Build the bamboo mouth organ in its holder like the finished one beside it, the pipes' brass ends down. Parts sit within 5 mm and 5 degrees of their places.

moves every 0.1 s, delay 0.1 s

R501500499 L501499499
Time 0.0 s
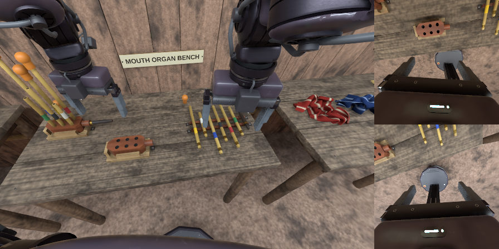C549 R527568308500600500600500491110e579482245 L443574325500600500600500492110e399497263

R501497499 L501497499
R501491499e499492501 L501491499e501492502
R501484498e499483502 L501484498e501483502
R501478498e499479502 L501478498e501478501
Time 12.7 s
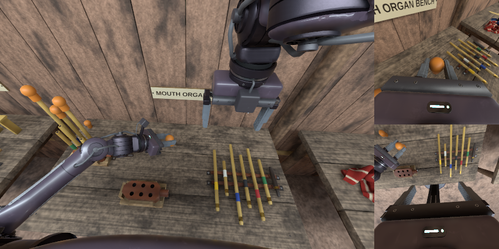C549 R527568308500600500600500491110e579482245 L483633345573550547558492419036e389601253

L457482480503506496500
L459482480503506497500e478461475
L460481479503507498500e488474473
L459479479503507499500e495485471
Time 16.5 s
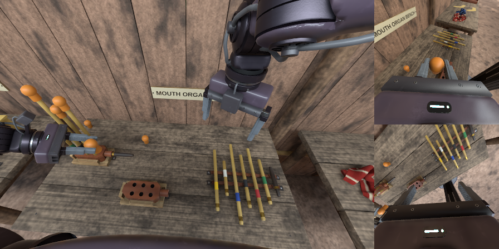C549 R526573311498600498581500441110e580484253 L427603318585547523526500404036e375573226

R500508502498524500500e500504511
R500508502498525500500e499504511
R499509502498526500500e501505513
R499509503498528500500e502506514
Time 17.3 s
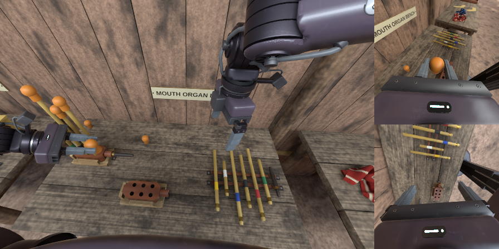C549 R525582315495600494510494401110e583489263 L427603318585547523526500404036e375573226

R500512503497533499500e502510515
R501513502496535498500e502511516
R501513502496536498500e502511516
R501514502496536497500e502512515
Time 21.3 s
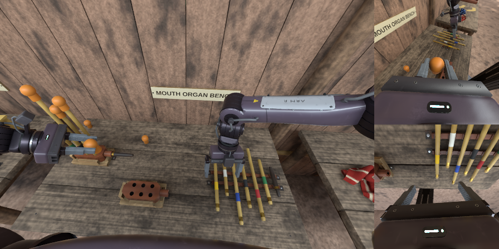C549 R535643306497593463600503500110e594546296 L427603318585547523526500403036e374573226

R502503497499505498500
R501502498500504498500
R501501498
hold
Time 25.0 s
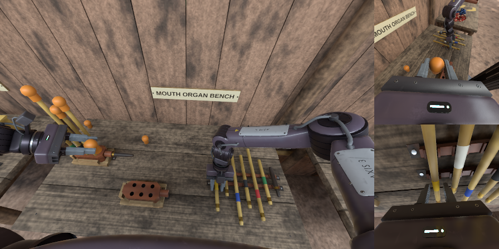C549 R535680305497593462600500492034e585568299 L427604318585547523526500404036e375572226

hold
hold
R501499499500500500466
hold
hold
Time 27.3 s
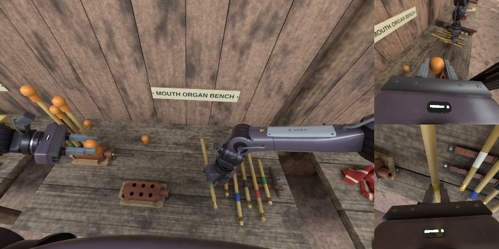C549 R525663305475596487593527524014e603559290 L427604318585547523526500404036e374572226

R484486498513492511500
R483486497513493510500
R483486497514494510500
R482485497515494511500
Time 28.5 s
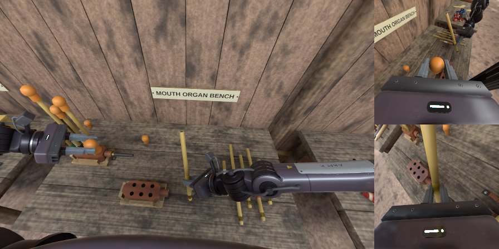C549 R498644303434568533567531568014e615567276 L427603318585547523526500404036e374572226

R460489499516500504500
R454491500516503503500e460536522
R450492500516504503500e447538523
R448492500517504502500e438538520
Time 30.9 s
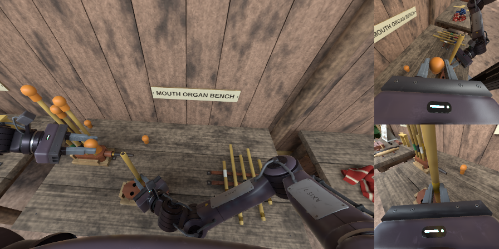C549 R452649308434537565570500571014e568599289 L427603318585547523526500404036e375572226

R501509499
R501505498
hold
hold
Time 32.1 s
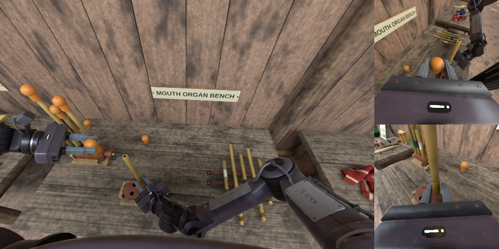C549 R453653307434537565570500571022e567601288 L427603318585547523526500403036e375572226

R512497488e513507491 L519483489501510496500
R520495482e521512484 L526477484501514493500
R529495480498499499503e530506486 L530473481501517492500
R537496484494498497500 L531472481501517492500
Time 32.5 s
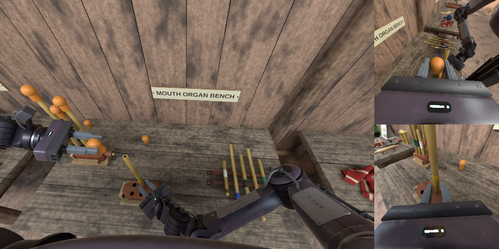C549 R459652302434538565570500571022e572604284 L436595313591540508509499400036e374570229

R545498491491496495504 L529479484500514493500
R551499495489495493500e557462501 L528491487500510494500
R554499497487495492503e558453497 L524501491500506496500
R555499497486495491500e556449490 L518507494
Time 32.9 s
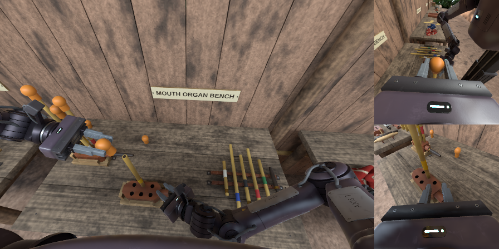C549 R479651298434552554566505575030e593595282 L448589307595531490490500401036e372567235

R555499496486495491500e549450484 L510506497
R553499497486496491500e540454481 L504503498
R550499498486499491503e531460480
R548499499486501491500e522465482
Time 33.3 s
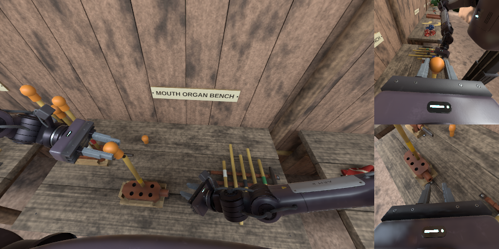C549 R502650297440570538562512577033e614574275 L451591306595530489489500401036e372567236

R545499499486503491500
R542499500486505491500
R539498501486507491500
R537497501487509490500
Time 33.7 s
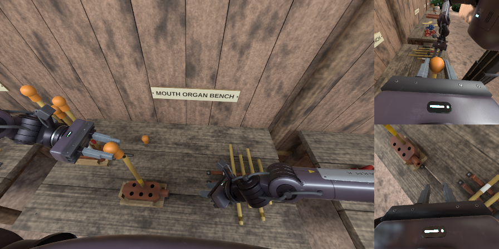C549 R520650297451583525568520570033e623562267 L451591306595530489489500401036e372567236

R534497501487510490500
R532496501488511490500e499485505
R533496502488512490500e499486505
R532496501487512491500e497487505
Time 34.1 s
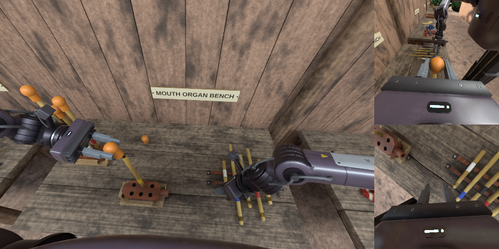C549 R535648297466593514581521555033e624555265 L451591306595530489489500401036e372567236

R532496500487512491500
R533496500488512491500
R533495500488512491500
R533495500487512492500
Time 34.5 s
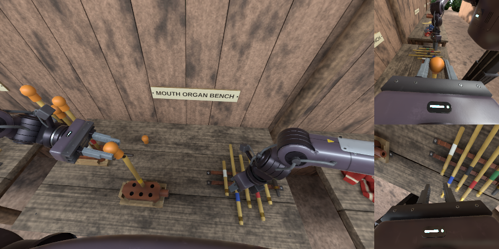C549 R549646297480598501592519535033e624551265 L451591306595530489489500401036e372567236

R533495499487511492500
R534495499487511492500
R534495499487512492500
R534495499488512492500e496492506
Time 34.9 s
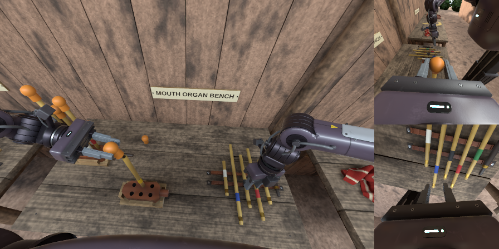C549 R563644297490598484598513515033e624549266 L451591306595530489489500401036e372567236

R533494498488511493500e494486508
R533494498488511493500e493489509
R527495498490509494500e493494509
R518497498493506496500e494495508
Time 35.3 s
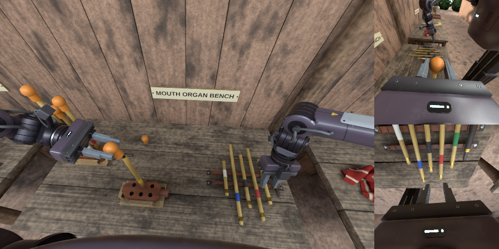C549 R577642297496594467600503496033e622544268 L451591306595530489489500401036e371567236

R510498499496503498500e496496506
Re498498504
R501500498500500499500
hold
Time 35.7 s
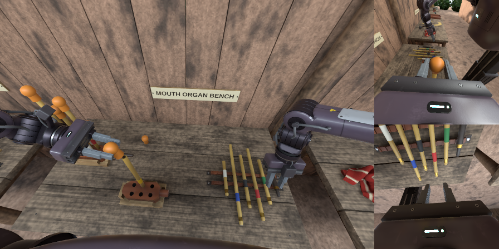C549 R581642296497593462600500492033e621543269 L451591306595530489489500401036e371567235

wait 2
L501500499
L502501499
L503503499
L504504499501500500500
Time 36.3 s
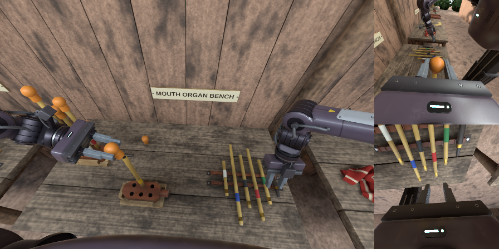C549 R581642296498593462600499492033e621543270 L452592306595530489489500401036e371567236

L504504499
L504503498
L504502498
L504501498500500502500
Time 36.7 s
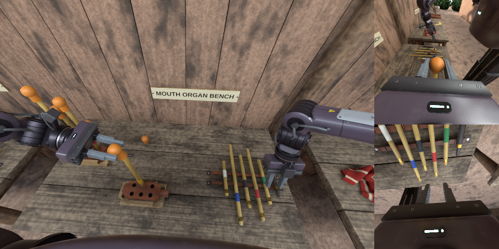C549 R581642296498593463600499492033e621543270 L453594306595530489489500401036e371567236

L504501498501500505500
L505501498501500508500
L505502498501500511500
L504503498501500512500
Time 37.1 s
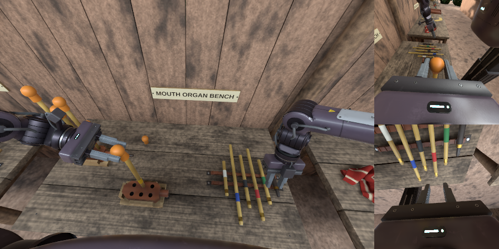C549 R581642296498593463600499492033e621543270 L455595306592537490489500401036e371566237

L503504499502500512500
L502505499502500512500
L501505499501500510500
L500506498501500508500
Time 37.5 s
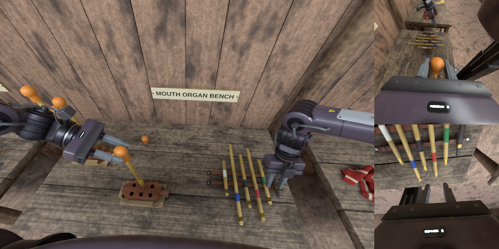C549 R581642296497593463600499492033e621543270 L456597306584553491489501401036e371564240

L500507498501500506500
L500506498
L500505498500500501500
L500503498
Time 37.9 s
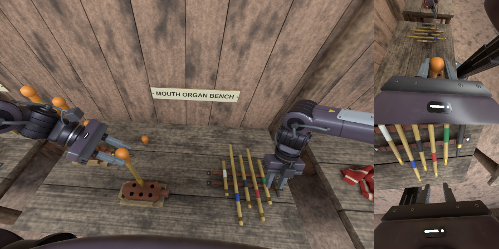C549 R581642296497593463600499492033e621543270 L456600306579561491489501401036e370562242

L500501498
hold
hold
L500500499500500500516
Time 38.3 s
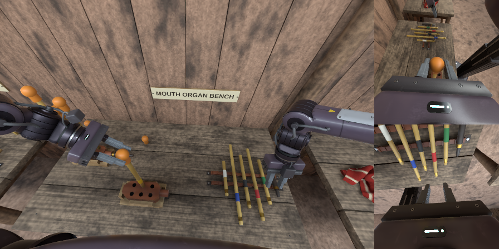C549 R581642296497593463600500492033e621543270 L456601306579561491489501401036e370562241

hold
hold
hold
hold
hold
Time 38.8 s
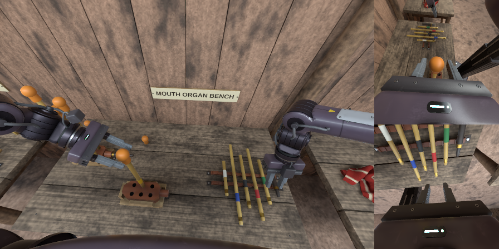C549 R581642296497593463600499492033e621543270 L456601306579561491489500401052e370562241

hold
L497497499
L492493499
L485488500
L479485501500500500504
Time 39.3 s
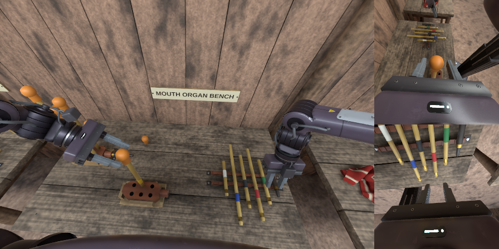C549 R581642296497593463600500492033e621543269 L454599306579561491489501401052e370563241

L477488501500497499500
L476495501500493497508
L476505500500489495500e505518475
L477512499500485493500e507517466
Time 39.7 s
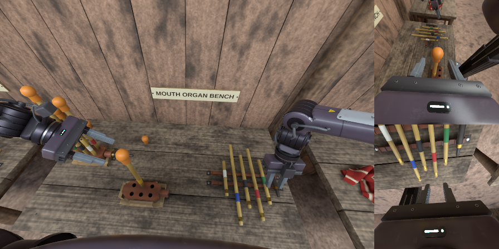C549 R581642296497593463600500492033e621543269 L443595307581558498496501400060e371567237

L477515499500484493500e510517464
L477515499500485494500
L481512500500487495500
L487508500500491496500
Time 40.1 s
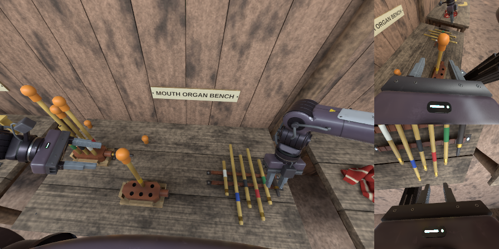C549 R581641297497593463600499492033e621543270 L433602307585549517520500402060e376575222

L494504500500495498500
hold
hold
hold
hold
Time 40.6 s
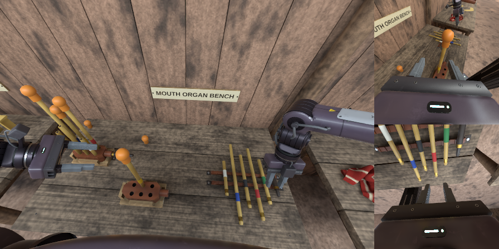C549 R581642297497593463600499492033e621543270 L430603308585547523526499403060e378578217

B500505500
B500514500
B499525500
L495501499 B499534500
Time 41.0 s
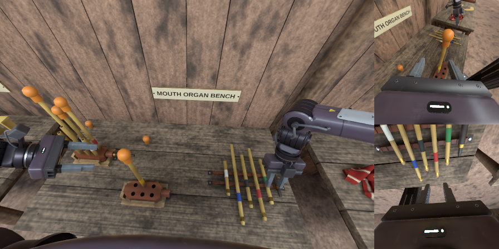C549 R580642297497593463600500492033e620543270 L430603308585548523526499403060e378578217

B499542501
B499548501
B499554500
B499557500
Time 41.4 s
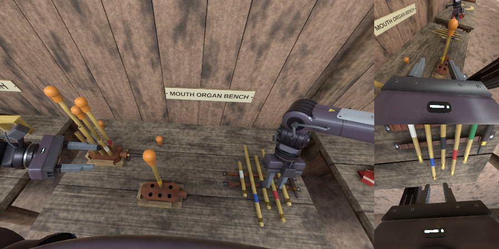C549 R581641297497593463600500492033e624543270 L430603307585547522526499403060e381578217

B499559501
B498559501
B498558500
B499554500
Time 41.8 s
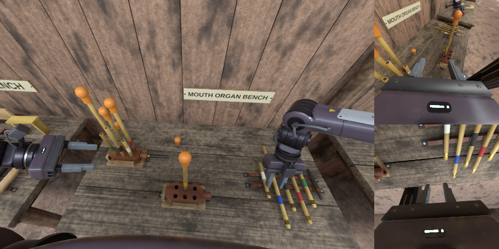C549 R581641296498593462600499492033e624543269 L430603307585547522526499403060e382578217

B499549501
B499544501
B499536500
B500527500
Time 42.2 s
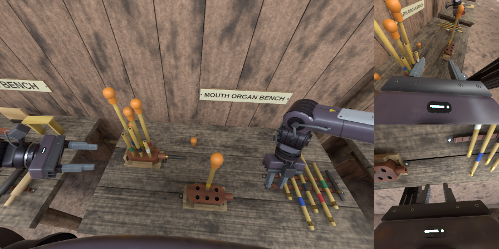C549 R582641296498593463600499492033e624543269 L431603307585547522526499403060e381578217

B500518500
B500508500
hold
hold
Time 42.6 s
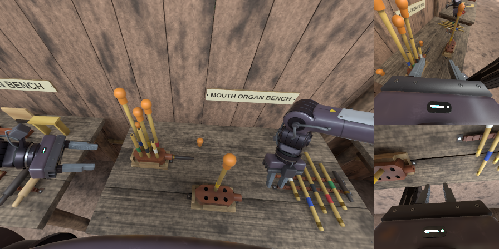C549 R582641296498593463600499492033e622543269 L431603307585547522526499403060e380578217

hold
hold
hold
R499499499 L498503502499498500500
